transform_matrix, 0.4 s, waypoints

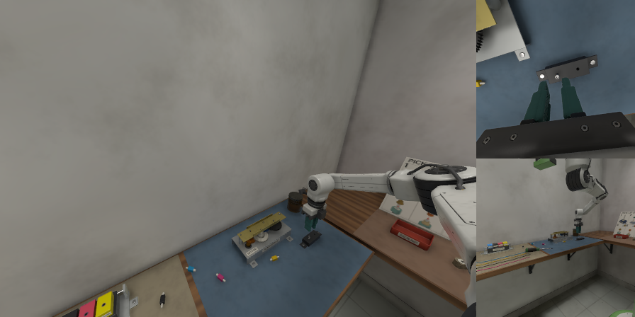R 523 -528 974, 0 0 -100, -48 -88 0, 22. Base. Camera 493 117 1531, 51 -78 -37, -84 -55 0
matrix: 0.879 -0.477 0.002 0.523 -0.477 -0.879 -0.002 -0.528 0.003 0.001 -1.000 0.974; gripper: 0.022
base: 0.000 0.000 0.000

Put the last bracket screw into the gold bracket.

matrix: 0.929 -0.371 -0.005 0.518 -0.371 -0.929 -0.005 -0.529 -0.003 0.007 -1.000 0.921
